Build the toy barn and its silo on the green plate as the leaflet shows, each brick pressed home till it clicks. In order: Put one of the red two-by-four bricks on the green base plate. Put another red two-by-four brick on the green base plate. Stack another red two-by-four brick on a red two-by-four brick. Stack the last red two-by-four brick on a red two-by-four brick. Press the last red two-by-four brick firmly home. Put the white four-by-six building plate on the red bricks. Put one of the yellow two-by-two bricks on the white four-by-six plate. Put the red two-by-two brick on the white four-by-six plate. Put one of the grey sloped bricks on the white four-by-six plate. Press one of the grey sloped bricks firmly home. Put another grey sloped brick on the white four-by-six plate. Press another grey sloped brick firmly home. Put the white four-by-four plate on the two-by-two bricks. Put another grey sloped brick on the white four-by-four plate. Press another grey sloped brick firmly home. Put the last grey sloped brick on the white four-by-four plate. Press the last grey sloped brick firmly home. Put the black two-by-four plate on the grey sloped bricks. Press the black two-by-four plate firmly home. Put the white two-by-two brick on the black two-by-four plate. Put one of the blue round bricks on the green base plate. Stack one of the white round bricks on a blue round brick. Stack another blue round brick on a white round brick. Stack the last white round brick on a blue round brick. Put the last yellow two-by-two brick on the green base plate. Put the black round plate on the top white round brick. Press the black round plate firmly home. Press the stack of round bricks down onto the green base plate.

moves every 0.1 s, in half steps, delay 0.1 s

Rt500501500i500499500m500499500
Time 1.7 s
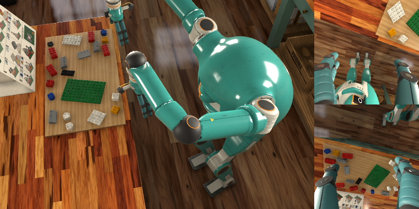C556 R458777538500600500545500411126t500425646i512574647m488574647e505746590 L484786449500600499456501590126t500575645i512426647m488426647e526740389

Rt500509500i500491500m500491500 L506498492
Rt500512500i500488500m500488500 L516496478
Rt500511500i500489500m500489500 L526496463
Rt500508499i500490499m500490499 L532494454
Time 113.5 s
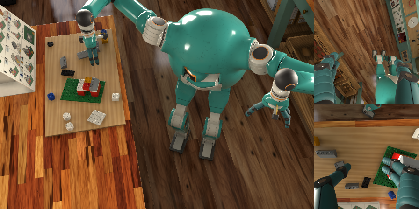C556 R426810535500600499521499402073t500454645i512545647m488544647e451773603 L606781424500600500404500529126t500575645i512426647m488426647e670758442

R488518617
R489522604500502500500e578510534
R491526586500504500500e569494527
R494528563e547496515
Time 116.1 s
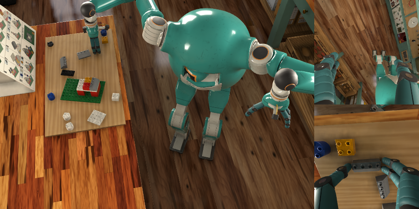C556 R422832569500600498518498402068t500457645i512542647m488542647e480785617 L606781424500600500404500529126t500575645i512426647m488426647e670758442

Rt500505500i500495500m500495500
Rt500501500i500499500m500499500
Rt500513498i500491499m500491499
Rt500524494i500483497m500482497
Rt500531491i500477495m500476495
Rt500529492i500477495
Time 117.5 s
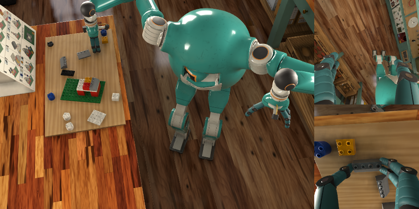C556 R422831569500600498518498402058t500463645i512538646m488538647e480785617 L606781424500600500404500529126t500575645i512426647m488426647e670758442

R499464496m500480496
R498460488500502500500
R494460462500504500500
R490464434500508500500
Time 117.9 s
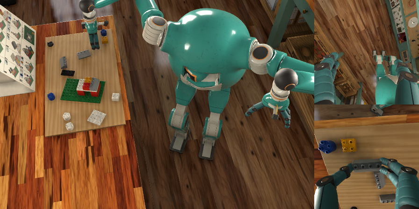C556 R422823568500600498517498401058t500463645i512538646m488538647e478780616 L606781424500600500404500529126t500575645i512426647m488426647e670758442

R485468406500512500500
R484472388499514498500
R483476379499514498500
R484480381500514500500
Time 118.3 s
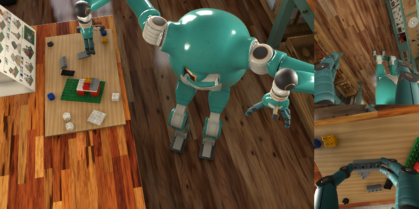C556 R419816550500600498509498400058t500463645i512538646m488538647e462773610 L606781424500600500404500529126t500575645i512426647m488426647e670758442

R483482379500514500500
R483484378500514500500
R483488379500514500500
R485494385498514501500
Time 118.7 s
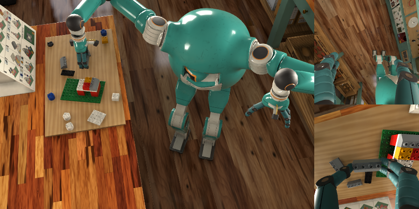C556 R416812524501600499499499400058t500463645i512538646m488538647e442766594 L606781424500600500404500529126t500575645i512426647m488426647e670758442

R488498401498512501500e445498419
R490502419498510501500e459502429
R491508444499508503500e474500451
R496512466
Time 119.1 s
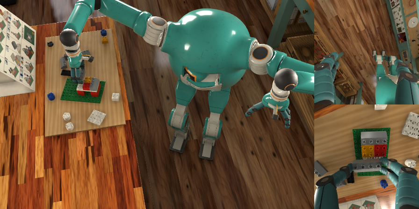C556 R413812502501600499490499401058t500463645i512538646m488538647e430764576 L606782424500600500404500529126t500575645i512426647m488426647e669758442

R497516484
R499520496
R500514500
R501506502
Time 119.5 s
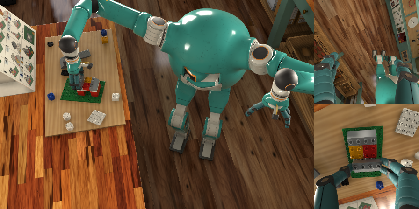C556 R412815497500600498488498401058t500463645i512538646m488538647e428764572 L606781424500600500404500529126t500575645i512426647m488426647e670758442

R501502502
hold
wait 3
R500492500
R501486502
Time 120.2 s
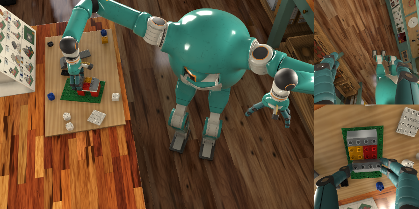C556 R413816498500600498488498401058t500463645i512538646m488538647e428764572 L606781424500600500404500529126t500575645i512426647m488426647e670758442

R502490506
R501500510499500503500
R500508508
R501512502
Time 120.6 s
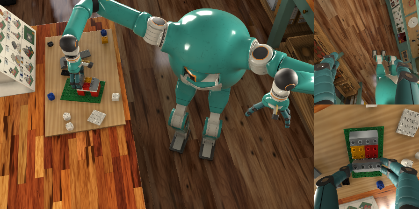C556 R413814499499600498488498401058t500463645i512538646m488538647e428764573 L606781424500600500404500529126t500575645i512426647m488426647e670758442

R502510499
R500506500
hold
hold
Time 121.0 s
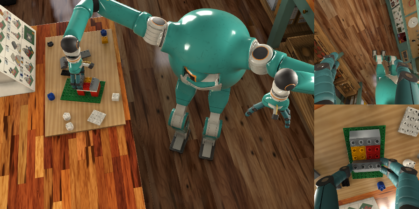C556 R413816499498600498488497401058t500463645i512538646m488538647e429765574 L606781424500600500404500529126t500575645i512426647m488426647e670758442

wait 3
R502502499
R504506499
R504510499
R502512499
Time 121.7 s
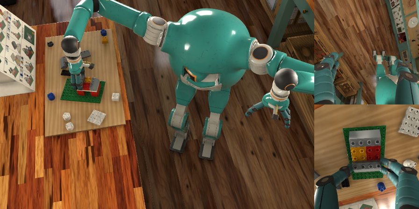C556 R413817499498600498488498401058t500463645i512538646m488538647e429765574 L606781424500600500404500529126t500575645i512426647m488426647e670758442

R500508500
R500504500
R500504500
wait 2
R500500500
R501494502
R499494503
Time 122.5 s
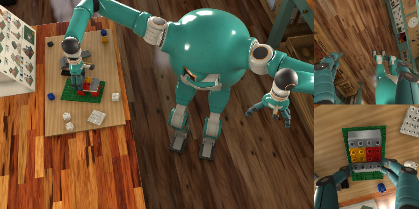C556 R413818499498600498488497401057t500463645i512538646m488538647e429765574 L606781424500600500404500529126t500575645i512426647m488426647e670758442

hold
R500502500
R500506500
R500506500
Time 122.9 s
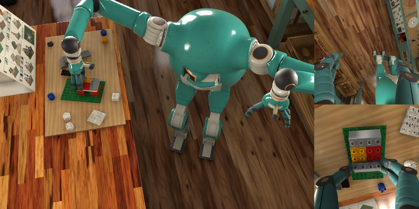C556 R413818499499600498488498401057t500463645i512538646m488538647e429765574 L606781424500600500404500529126t500575645i512426647m488426647e670758442

R500504500
R500504500
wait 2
Rt500512498i500490499m500490499
Rt500501500i500500501m500500501
Rt500499500i500501500m500501500
Rt500498500i500503500m500503500
Rt500497500i500503500m500503500
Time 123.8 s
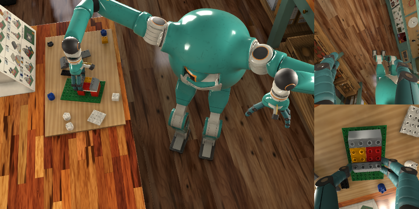C556 R413818499498600497488497401061t500461645i512539647m488539647e429765574 L606781424500600500404500529126t500575645i512426647m488426647e670758442

hold
Ri500501500m500501500
Rt500498500
R500494500
R500482500
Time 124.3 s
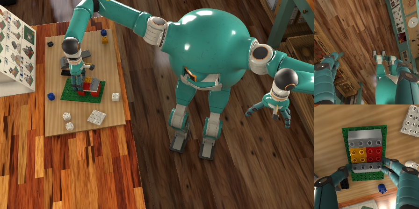C556 R413819499498600498488498401066t500458645i512542647m488542647e429765574 L606781424500600500404500529126t500575645i512426647m488426647e670758442

R500470500
R500464500
R500472500500502500500t500509501i500492500m500492500
R499488498500506500500t500512501i500488500m500488500
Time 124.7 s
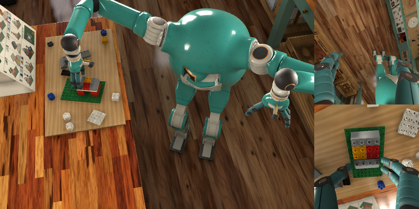C556 R413813499498600498488497401067t500457645i512541647m488542647e429765574 L606781424500600500404500529126t500575645i512426647m488426647e670758442

R497498499502512499500t500512500i500488500m500488500
R496500501502518499500t500512500i500488500m500487500e501488497
R496500501502524499500t500513500i500488500m500487500
R494500502501528497500t500513500i500488500m500487500
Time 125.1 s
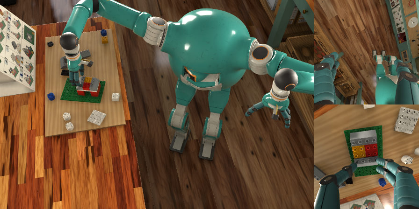C556 R413812499499600498480498402041t500471646i512529647m488529647e429764573 L606781424500600500404500529126t500575645i512426647m488426647e670758442

R494500502501530497500t500504499i500497499m500496499
R496500501501528497500t500512496i500490497m500489497
R498500501502522499500t500502500i500498500m500498500
R498500501500516500500t500511497i500492498m500491498
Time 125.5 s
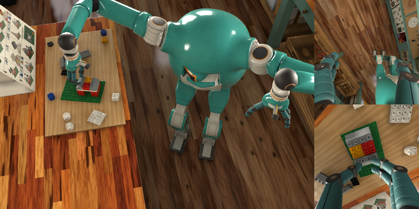C556 R412812499500600500460500408019t500482645i512519646m488518646e428763572 L606781424500600500404500529126t500575645i512426647m488426647e669758442

R498500501500510500500t500498502i500500501m500500501
R498500501t500504499i500497499m500496499
Rt500495502i500501502m500503501
Rm500502501
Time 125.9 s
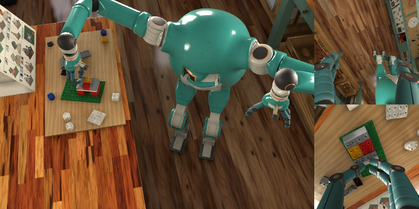C556 R411812500500600500452500412008t500488644i512514645m488512646e428763572 L606781424500600500404500529126t500575645i512426647m488426647e669758442

Ri500501501
hold
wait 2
R500504500
R500510500
